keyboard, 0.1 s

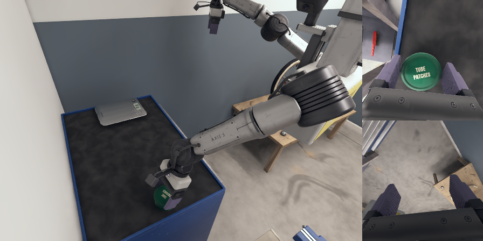R 191 289 1170, -1 100 0, 3 0 100, 94. L -12 580 353, -36 90 -23, -53 0 85, 77. Base. Camera 631, 5 62 78, 100 -7 0

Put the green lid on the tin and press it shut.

L> a1 f2 i1 l1 x10
